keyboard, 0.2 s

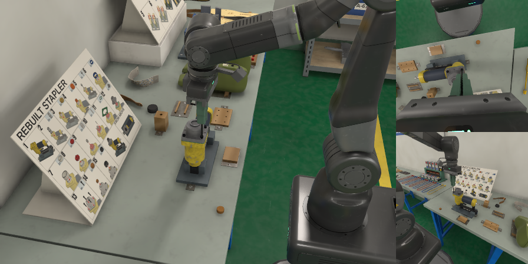R 14 648 870, 0 100 0, -28 0 -96, 3. Base. Camera 1673, 0 62 78, 100 -1 0

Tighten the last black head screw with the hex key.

> d1 f3 x3
